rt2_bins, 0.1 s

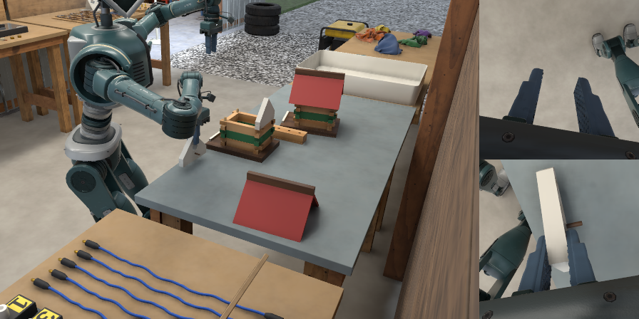R 306 -123 96, 1 1 -100, 83 -56 0, 17. L 368 376 282, -1 0 -100, -50 -87 0, 35. Base. Camera 364 -1480 736, 7 88 -47, 100 -6 4

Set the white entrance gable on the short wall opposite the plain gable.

0 134 135 138 128 127 96 255 128 128 128 128 128 128 175 128 128 128
